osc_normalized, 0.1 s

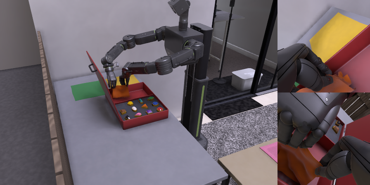R 586 -26 107, 0 1 -100, 0 100 1, 0, tips 12 28 105, 14 41 105, 3 40 106, -11 38 103, -24 40 92. L 493 -25 106, 0 -1 -100, 0 100 -1, 0, tips 13 -25 104, 18 -37 104, 3 -38 105, -11 -38 103, -23 -40 92. Base. Camera 976 1465 951, -31 -80 -51, -93 37 -2

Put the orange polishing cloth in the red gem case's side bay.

[0.001, 0.043, -0.044, 0.000, 0.000, 0.000, 1.00, 0.000, 0.000, 0.000, 0.000, 0.000, 0.000, 0.000, 0.000, 0.000, 0.000, 0.000, 0.000, 0.000, 0.000, 0.000, 0.001, 0.044, -0.043, 0.000, 0.000, 0.000, 1.00, 0.000, 0.000, 0.000, 0.000, 0.000, 0.000, 0.000, 0.000, 0.000, 0.000, 0.000, 0.000, 0.000, 0.000, 0.000, 0.000, 0.000, 0.000]
